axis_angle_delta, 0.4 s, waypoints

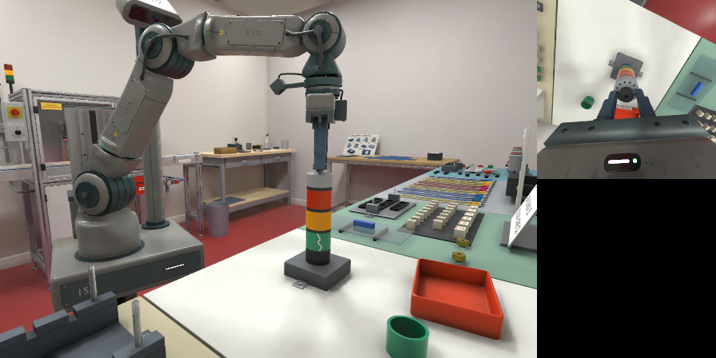R 510 321 231, -1 0 -100, -64 77 1, 35. Camera 903 -83 286, -80 57 -16, 58 81 -1

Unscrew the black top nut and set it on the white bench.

position: 0.0 0.0 0.0; rotation: 0.00 0.00 1.00 18.4; gripper: 0.0
